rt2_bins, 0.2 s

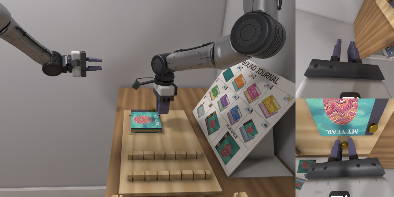R 132 -38 74, 0 0 -100, 99 15 0, 19. L 282 211 205, 26 -96 -6, -9 4 -99, 21. Base. Camera -688 86 452, 92 -8 -38, -7 -100 3

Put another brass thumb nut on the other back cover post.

0 149 156 134 128 128 153 255 128 128 128 128 128 128 198 128 128 128
